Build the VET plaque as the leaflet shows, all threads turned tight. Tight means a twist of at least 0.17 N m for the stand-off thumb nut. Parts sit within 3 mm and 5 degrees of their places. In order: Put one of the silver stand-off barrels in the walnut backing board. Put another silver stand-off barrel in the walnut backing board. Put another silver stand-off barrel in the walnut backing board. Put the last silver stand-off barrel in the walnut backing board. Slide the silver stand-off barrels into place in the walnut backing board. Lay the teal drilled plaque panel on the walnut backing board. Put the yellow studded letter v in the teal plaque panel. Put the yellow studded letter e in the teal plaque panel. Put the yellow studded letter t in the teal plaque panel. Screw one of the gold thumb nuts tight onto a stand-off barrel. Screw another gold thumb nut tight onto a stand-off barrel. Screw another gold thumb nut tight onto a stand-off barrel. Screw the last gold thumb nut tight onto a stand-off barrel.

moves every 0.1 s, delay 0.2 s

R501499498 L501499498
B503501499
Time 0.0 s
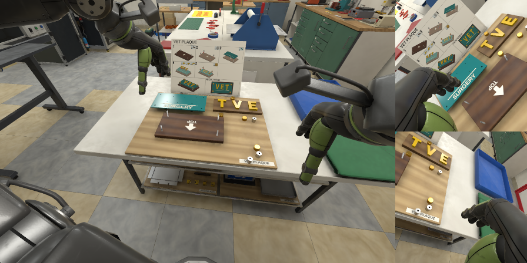C545 R550563296500600499541501591096t515488623i521606624m504606625r487607622l472604602e612525250 L471555354500600500459500409096t515512623i521394624m504394625r487393622l472396602e395511291

B512504496
B523507492
R501501505 L501501505 B534511489
B544514486
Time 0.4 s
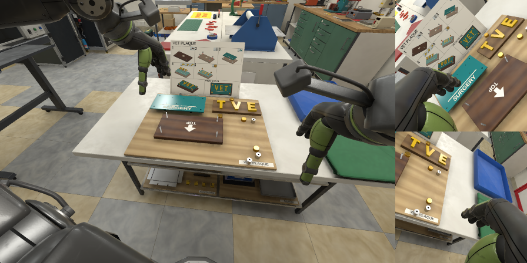C545 R550563297500600499541500591096t515488623i521606624m504606625r487607622l472604602e613526252 L471554355500600500458501409096t515512623i521394624m504394625r487393622l472396602e396511293

B551516483
B554516482
B555517482
B553516482
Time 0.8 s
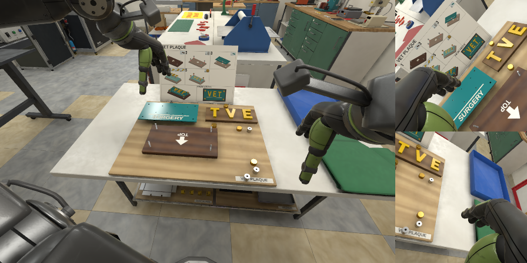C544 R553561301500600499541501591096t515488623i521606624m504606625r487607622l472604602e615524253 L474553359500600500458500409096t515512623i521394624m504394625r487393622l472396602e398509292

B547515484
B541513486
B533510489
B522506493
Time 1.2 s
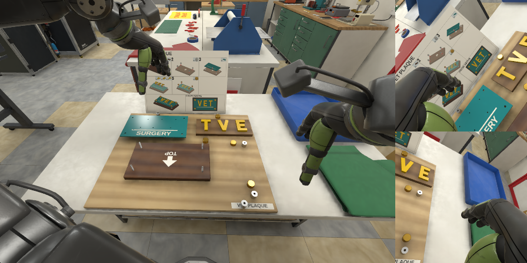C545 R551561300500600498540501591096t515488623i521606624m504606625r487607622l472604602e613523252 L472552357500600499459500409096t515512623i521394624m504394625r487393622l472396602e396508290

B511503497
hold
hold
hold
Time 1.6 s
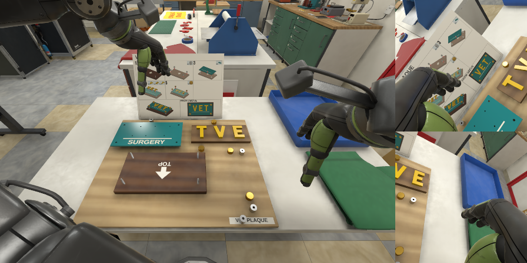C545 R550561297500600499540501592096t515488623i521606624m504606625r487607622l472604602e613523251 L470552354500600499459500409096t515512623i521394624m504394625r487393622l472396602e395509289

hold
hold
R501500501
hold
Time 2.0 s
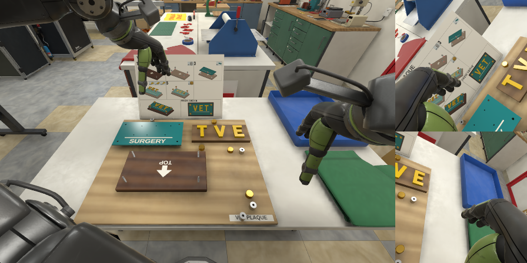C544 R552561296500600499540501592096t515488623i521606624m504606625r487607622l472604602e615524251 L473553353500600500459500409096t515512623i521394624m504394625r487393622l472396602e398509289

hold
hold
Lm500503500
Li498500500m500520498r500513502l500503502
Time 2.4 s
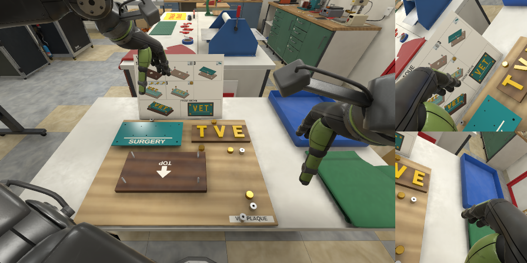C545 R552561295500600499540501592096t515488623i521606624m504606625r487607622l472604602e615523250 L473553352500600500459500409096t515512623i521394624m504394625r487393622l472396602e398509288

R501500500 Li496500500m500547483r501546492l502524507
L501499499i495500500m502555459r502561468l506556494
Lm502539454r502549450l507561465
Li498500500m502515468r502521458l504537454
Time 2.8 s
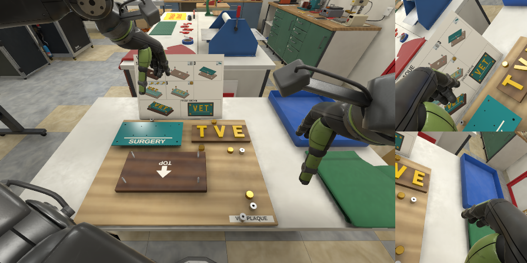C545 R552561296500600499540501592096t515488623i521606624m504606625r487607622l472604602e615524250 L473553352500600500459500409085t515512623i518395624m504430616r488426620l473412608e398509289

Ll501509465
Lm500500496l500500488
Lr500500495l501499495
Rm500497500 Lm500500499
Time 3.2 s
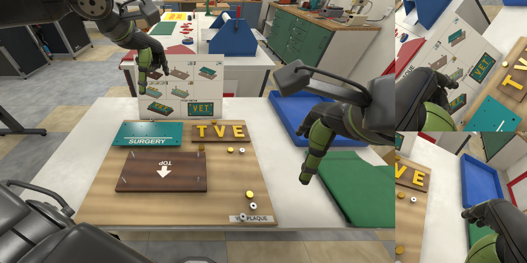C544 R552561296500600499540501592096t515488623i521606624m504606625r487607622l472604602e615524251 L473553352500600500459500409072t515512623i516395624m506456575r490460571l478462563e398509289

Ri498500500m500480498r500487501l500497502 Lr500499497
Ri496500500m501453483r500460494l502476507
Ri495500500m502444459r502439468l506444494 Lr500500499
Rm502461454r503450451l507439465
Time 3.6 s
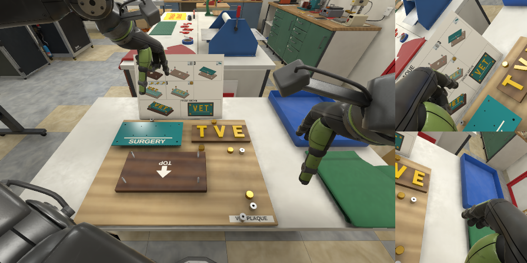C545 R552561296500600499540501592096t515488623i520606624m504593624r487598622l472602604e615524250 L473553352500600500459500409072t515512623i515394624m506456574r490460567l479461560e398509289

Ri498500500m501485468r502476453l504463454
Rr501496474l501491465
Rm500500496r500500491l500500488
Rl501500498
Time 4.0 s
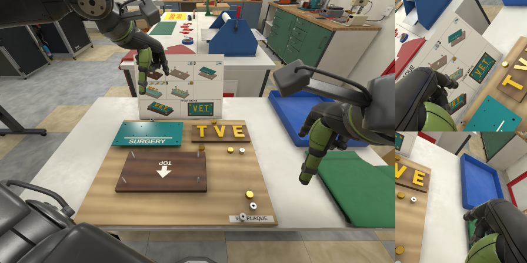C544 R552561296500600499540501592071t515488623i516605624m506544577r490540571l478538568e615524250 L473553352500600500459500409072t515512623i515394624m506456574r490460566l479461560e398509289

R500499498r500500499l501500498
R498501497499500502500l500501497
R495503497498501505500
R492505496497501509500e503503498
R489507494496501512500e504504496
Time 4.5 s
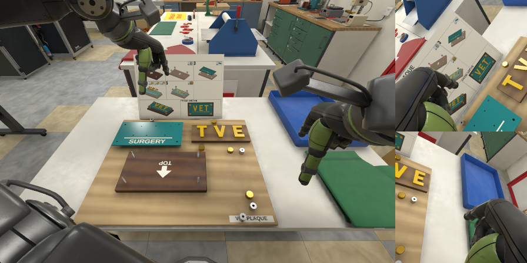C545 R552562295499600498540502592072t515488623i515606624m506544574r490540566l479538561e615524251 L473553352500600500459500409072t515512623i515394624m506456574r490460566l479461560e398509289

R486508491495502515500l501500500e505506496
R482509490493504518500e505508497
R478507489491505521500e506508496
R475506487489506524500e507510495
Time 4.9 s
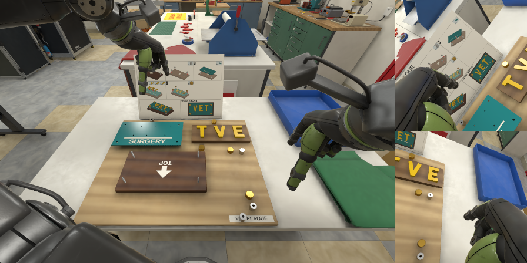C545 R546565293482598492541515590072t515488623i515606624m506544574r490540566l478539560e617526250 L473553352500600500459500409072t515512623i515394624m506456574r490460566l479461560e398509289

R473502486488508527500e508511494
R471498485485511530500e509512493
R470493485483513532500e509512492
R471487486480515534500e510515491
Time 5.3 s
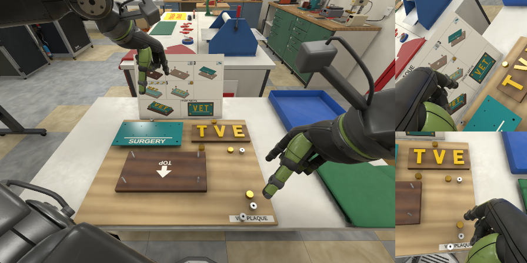C545 R534567288448583481539543581072t515488623i515606624m506544574r490540566l479539560e619530248 L473553352500600500459500409072t515512623i515394624m506456574r490460566l479461560e398509289

R472480489477517537500e509516490
R476473494474519538500e509516489
R482467500470521539500e509516488
R489463508467523540500e509516487
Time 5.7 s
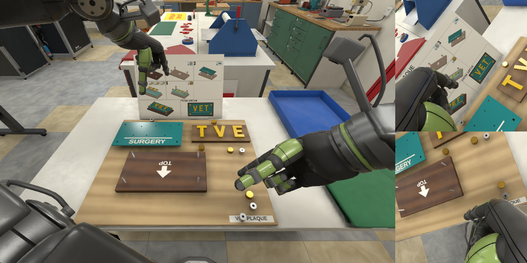C544 R519560282411540479523581554072t515488623i515606624m506544574r490540566l479539560e623536244 L473553352500600500459500409072t515512623i515394624m506456574r490460566l479461560e398509289

R498461516465524541500e509518486
R508462523462525541500e509518485
R519466531459526542500e507517485
R530472538458526543500e508516483
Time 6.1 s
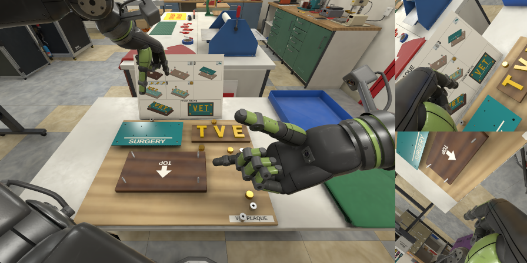C544 R513542287403478510479597507072t515488623i515606624m506544574r490540566l479539560e627542239 L473553353500600500459500409072t515512623i515394624m506456574r490460566l479461560e398509289

R542480543457527544500
R552490545457528545500
R561502544458528545500
R567512540460528544500
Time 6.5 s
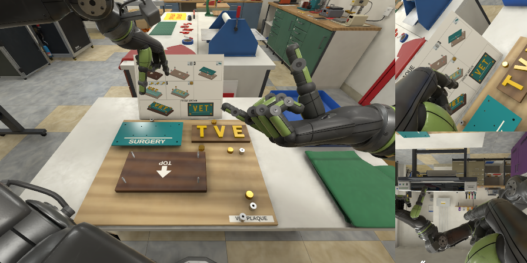C544 R527529306444453568421557475072t515488623i515606624m506544574r490540566l479539560e630548232 L473553353500600500459500409072t515512623i515394624m506456574r490460566l479461560e398509289

R569520532463529542500e504509482
R568525523466529539500e503506484 Le500499499
R563528514469527535500e502502485 Le500499498
R557528505472525530500e501499486
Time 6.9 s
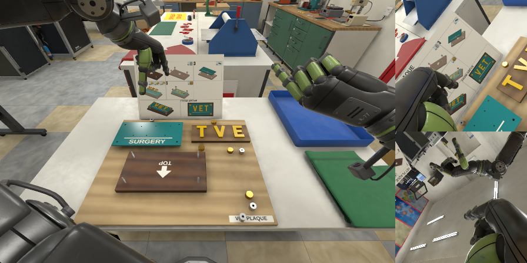C544 R557536326504490599401485503072t515488623i515606624m506544574r490540566l479539560e632552224 L473553352500600500459500409072t515512623i515394624m506456574r490460566l479461560e398509289

R549526497474522526500e501497487 Le500499500
R541525492476520524500e501496488
R535525487477519522500e501498490
R527523482478517520500
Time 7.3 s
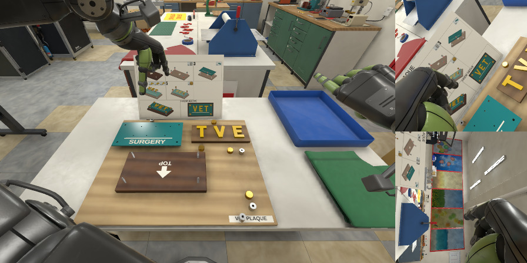C544 R584551329533543584427455551072t515488623i515606624m506544574r490540566l479539560e633553217 L473553352500600500459500409072t515512623i515394624m506456574r490460566l479461560e398509288

R521521479479515518500
R516519477480513517500
R511517475481511516500
R507515474482509515500
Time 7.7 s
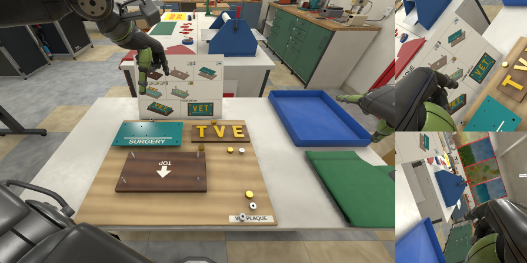C544 R597563321532577554458460582072t515488623i515606624m506544574r490540566l479539560e633551213 L473553353500600500459500409072t515512623i515394624m506456574r490460566l479461560e398509289

R503512475484507513500
R501509476485506512500
R499507478486505511500
R498505480488504509500
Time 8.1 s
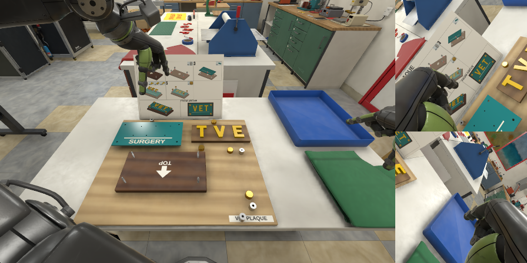C544 R600571309519594527478477595072t515488623i515606624m506544574r490540566l479539560e633550209 L473553352500600500459500409072t515512623i515394624m506456574r490460566l479461560e398509289

R498503482490504508500
R498502485491503506500
R497501488493501505500
R497500491495501504500
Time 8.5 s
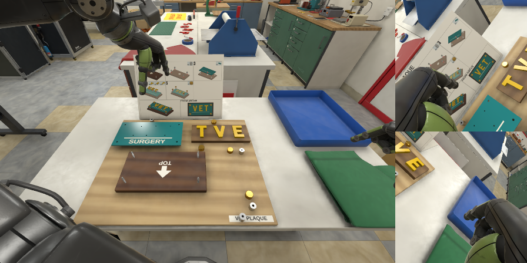C544 R599574299506600508487492599072t515488623i515606624m506544574r490540566l479539560e633550207 L473553353500600500459500409072t515512623i515394624m506456574r490460566l479461560e398509289

R499500494497501502500
hold
hold
R499499499
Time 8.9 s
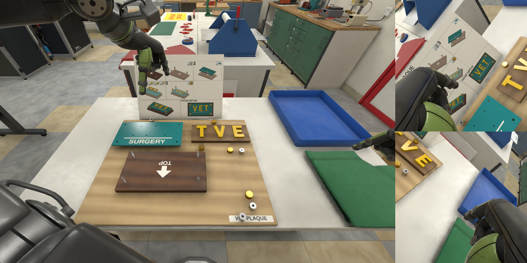C544 R598575295500600500490500599072t515488623i515606624m506544574r490540566l479539560e633549206 L473553353500600500459500409072t515512623i515394624m506456574r490460566l479461560e398509289

hold
hold
R499498498
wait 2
R490504499500497500500t500502501i500498501 L494505496500501500500t500498501i500502501
R480510499500494500500t500512501i500489501 L488511493t500488501i500511501
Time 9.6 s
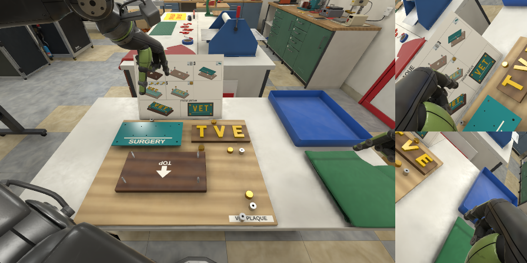C544 R598574295500600500490500599072t515488623i515606624m506544574r490540566l479539560e633549206 L473553353500600500459500409072t515512623i515394624m506456574r490460566l479461560e398509289

R475513500500492500500i500488501 L484513492500502500500i500512501
R475512500500492500500t500513501i500487500 L483513492500502500500t500487501i500513500
R475513500500492500500i500488500 L483514491500502500500i500512500
R475513500500492500500t500506498i500486500 L484514491500502500500t500494498i500514500
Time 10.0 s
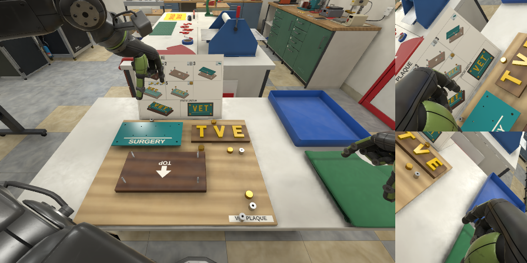C544 R591578295500600500482500598058t515496625i516595625m506544574r490540566l479539560e633550208 L468557350500600500458500409059t515504625i516405625m506456574r490460566l479461560e393514287

R476513500500492500500t500509499i500487500 L485514491500502500500t500491499i500513500
R476513499501492500500t500511500i500488500 L485515491500502500500t500489500i500512500e485543501
R476513499501492500500t500512500i500490500 L484514491500502501500t500488500i500510500
R476513500500492500500t500511500i500496500 L484514491500503501500t500489500i500504500
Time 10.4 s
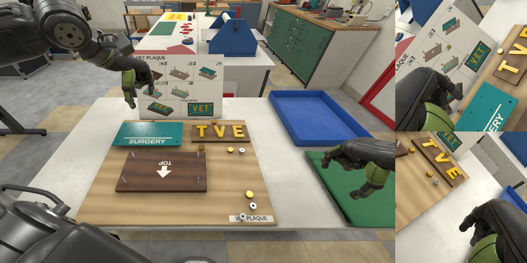C544 R580584295500600500470501595040t515507624i516579625m506544574r490540566l479539560e633552213 L462564347501600500455500411040t515493624i516421625m506456574r490460566l479461560e386528286

R477512500500492500500t500509500i500497500 L487513492500503500500t500491500i500503500e507587522
R478512500500492500500t500502500i500494499e498502514 L488513493499502500500t500498500i500506499e514573517
R479512500500493500500i499500500 L485514492499502501500i499500500
R478512500500493500500t500507499i500494499 L484514491t500493499i500506499
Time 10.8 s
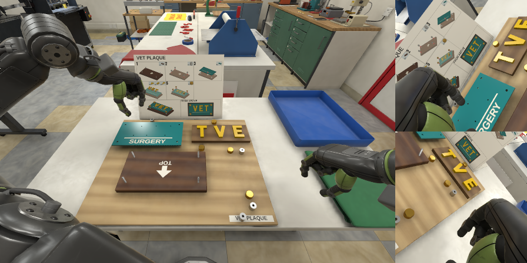C544 R570590295500600500459500591022t515521624i516571625m506544574r490540566l479539560e633554220 L455570344501600501451501413022t515479624i516429625m506456574r490460566l479461560e384559292

R476513498500492501500t502523494i503481494m500500497r500500498l500500498 L484515490500502501500t502477494i503519494m500500497r500500497l500500498e507533491
R476512499500492501500t500501500i500501500m500499500r500500501l500500499 L484514490500502501500t500499500i500499500m500500501r500499500l500500499e502525486
R476513499500492500500t500495502m500500501r500500501l500500501 L484514490500502501500t500505502m500500501r500500501l500500501e499520482
R476514500501492500500t499490503l500500501 L484514490499502501500t499510503r500500501l500500501e498518480
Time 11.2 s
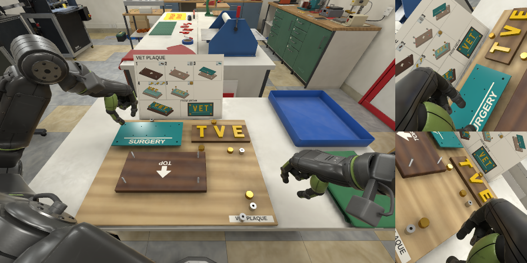C544 R560596295500600500448500586009t515529623i516562624m506544574r490540565l479539559e631556227 L449577341501600500449501414009t515471623i516438624m506456573r490460566l479461559e389581291

R478516499501493500500i499504501 L484514491499502500500i499496501e498516479
R482519499500494500500t500499500 L485514491500502500500e498515478
R488522499500496500500 L485514491500502500500e498513477
R493524500 L485513491500502501500e497510477
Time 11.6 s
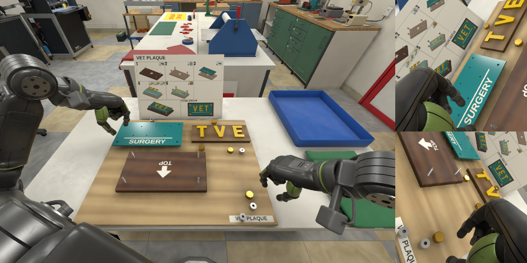C544 R549603296500600500438500579017t515525625i516569625m506544575r490540566l479539560e629560236 L441583337501600500446500416017t515475625i516431625m506456574r490460566l479461560e389589283

R497525499 L486513491500502501500e497507476
R500522499 L488511492500502500500e497505477
R501514499 L492507494e498502485
hold
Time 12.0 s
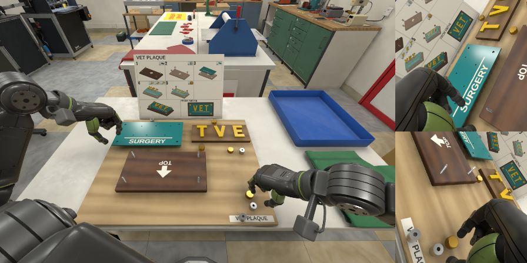C544 R545613296500600500436500577017t515525625i515569625m506544575r490540566l478539560e627565239 L435590334500600500444500417017t515475625i515431625m506456574r490460566l479461560e388594272

R501501499
L501499500
R501499499
hold
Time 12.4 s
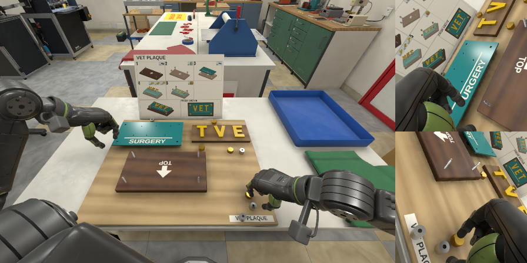C544 R545617296500600500436500577017t515524625i515569625m506544575r490540566l478539560e627568238 L433592332501600500443500418017t515475625i515431625m506456574r490460566l479461560e387595268

hold
L501498498
hold
L501498499
hold
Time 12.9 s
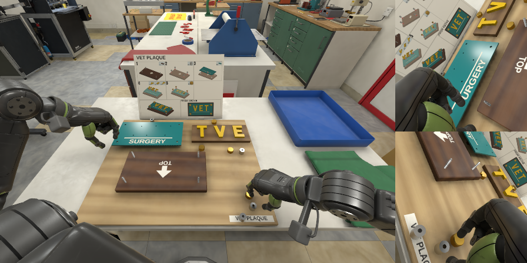C544 R545617296500600500436500577017t515524625i515569625m506544575r490540566l478539560e627568238 L433592332500600500443500418017t515475625i515431625m506456574r490460566l479461560e387595268

hold
R500500499
R499502499
R498503498
R498503498
R498504497
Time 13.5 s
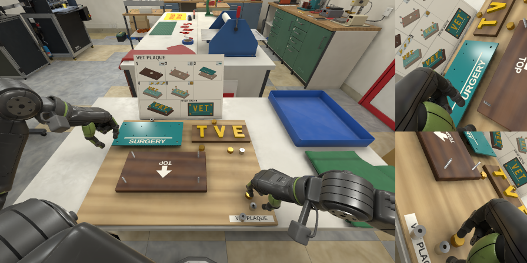C544 R545618296500600500436500577017t515524625i515569625m506544575r490540566l478539560e627568238 L433592332500600500443500418017t515475625i515431625m506456574r490460566l479461560e387595269

R498504497
R498504498
R499504499
R500505499
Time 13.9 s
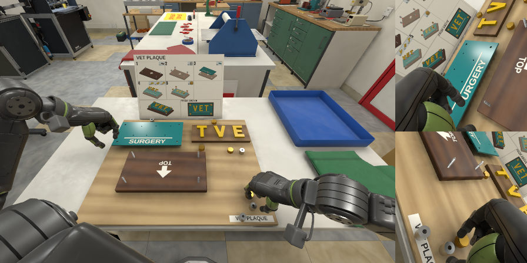C544 R544620295500600500436500577017t515524625i515569625m506544575r490540566l478539560e626570239 L433592332500600500443500418017t515475625i515431625m506456574r490460566l479461560e387595269

R501505499
R501505499
R501505499
R501505499
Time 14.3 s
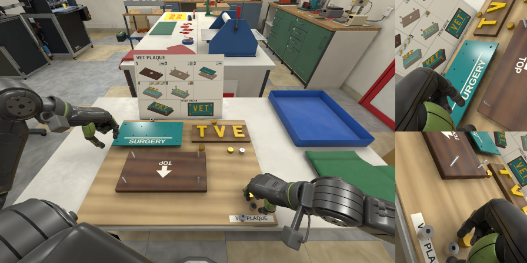C544 R543622295500600500436500577017t515524625i515569625m506544575r490540566l478539560e626571239 L433592332500600500443500418017t515475625i515431625m506456574r490460566l479461560e387595269

R501505500
R501505500
R500505499
R500504499
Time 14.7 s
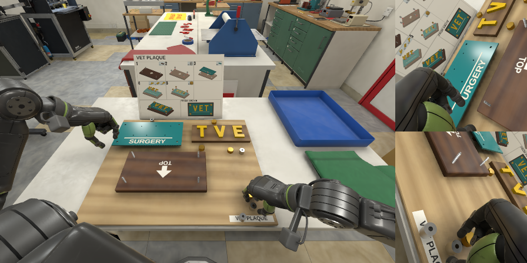C544 R543624295500600500436500577017t515524625i515569625m506544575r490540566l478539560e626572238 L433592332500600500443500418017t515475625i515431625m506456574r490460566l479461560e387595269

R501504499
R501503499
R501499499
hold
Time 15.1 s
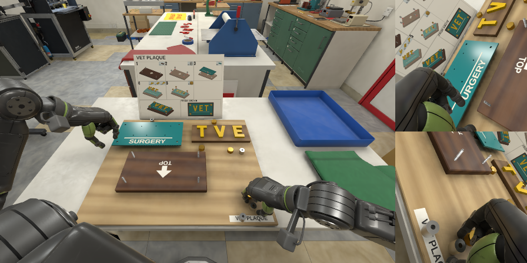C544 R543627295500600500436500577017t515524624i515569625m506544575r490540566l478539560e625574238 L433592332500600500443500418017t515475625i515431625m506456574r490460566l479461560e387595269

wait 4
Rt500503500i500498500
R501498500t500505500i500495500
Rt500505500
Rt500505500i500495500
